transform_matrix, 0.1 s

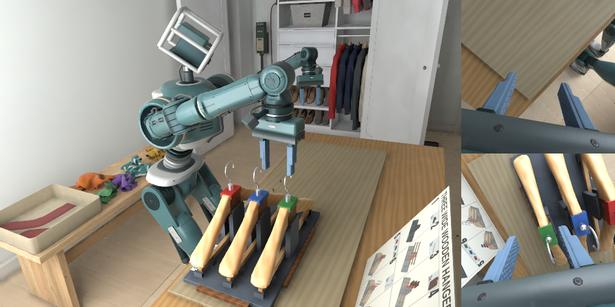R 553 -433 310, 0 0 -100, -99 17 0, 56. L 402 386 233, 13 -22 -97, -87 -50 0, 58. Base. Camera 820 -1149 678, -44 81 -40, 89 46 -6
right matrix: -0.166 -0.986 0.001 0.553 -0.986 0.166 -0.004 -0.433 0.003 -0.001 -1.000 0.310; gripper: 0.056
left matrix: 0.481 -0.868 0.128 0.402 -0.839 -0.497 -0.219 0.386 0.254 -0.002 -0.967 0.233; gripper: 0.058
base: 0.000 0.000 0.000

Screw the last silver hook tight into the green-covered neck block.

done
